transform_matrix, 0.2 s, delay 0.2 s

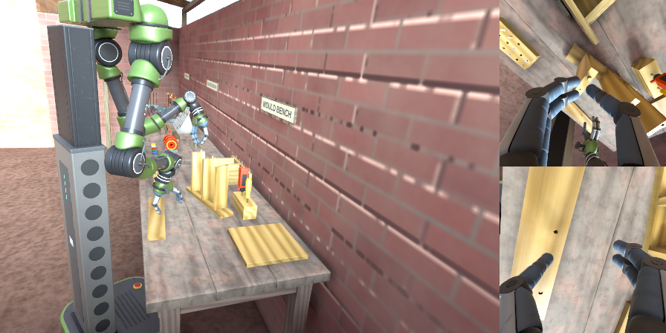R 218 -99 74, 34 13 -93, 94 -6 34, 89, tips 0 -54 145, 12 53 147, -12 53 147. L 514 100 304, 0 0 -100, 38 -93 0, 9, tips 0 14 146, 12 -12 146, -12 -12 147. Base. Camera -457 -1317 745, 66 68 -31, 73 -67 8
right matrix: 0.007 0.940 0.342 0.218 0.990 -0.056 0.132 -0.099 0.144 0.338 -0.930 0.074; gripper: 0.089; thumb: 0.000 -0.054 0.145; index: 0.012 0.053 0.147; middle: -0.012 0.053 0.147
left matrix: 0.926 0.377 -0.002 0.514 0.377 -0.926 -0.003 0.100 -0.003 0.002 -1.000 0.304; gripper: 0.009; thumb: 0.000 0.014 0.146; index: 0.012 -0.012 0.146; middle: -0.012 -0.012 0.147
base: 0.000 0.000 0.000

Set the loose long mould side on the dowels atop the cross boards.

right matrix: 0.308 0.939 0.152 0.194 0.946 -0.319 0.053 -0.075 0.098 0.128 -0.987 0.059; gripper: 0.090; middle: -0.012 0.054 0.147
left matrix: 0.926 0.377 -0.002 0.514 0.377 -0.926 -0.002 0.100 -0.003 0.001 -1.000 0.304; middle: -0.012 -0.011 0.147
